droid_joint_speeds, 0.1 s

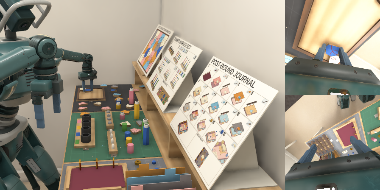R joints 111 81 -83 127 -71 109 -131, 311 -332 289, 1 0 -100, 0 100 0, 110. L joints 108 116 -120 61 -91 74 -106, 96 759 28, -1 1 -100, -80 -59 0, 42. Torso joints 389. Base. Camera 691 -1165 652, -11 94 -31, 99 12 2

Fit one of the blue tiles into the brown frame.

[0.00, 0.01, 0.00, 0.00, 0.00, 0.00, -0.01, 0.00, -0.01, 0.01, 0.02, 0.02, -0.01, 0.00, 0.01, 0.48, 0.000, 0.000, 0.000, 0.00]
